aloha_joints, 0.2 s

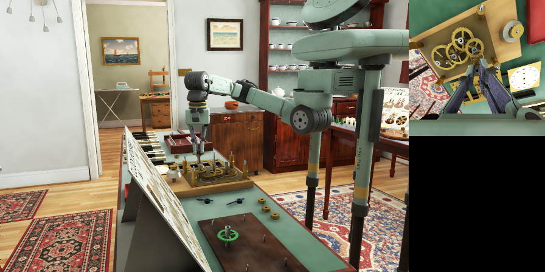R joints 73 101 -74 117 -72 98 -25, 628 -92 136, 0 0 -100, 95 -32 0, 10. Torso joints 618. Base. Camera 865 943 415, -24 -95 -22, -97 25 -2
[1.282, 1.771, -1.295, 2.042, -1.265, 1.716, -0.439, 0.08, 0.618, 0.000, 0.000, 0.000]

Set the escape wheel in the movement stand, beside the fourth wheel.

[1.284, 1.756, -1.318, 2.055, -1.287, 1.701, -0.436, 0.00, 0.618, 0.000, 0.000, 0.000]
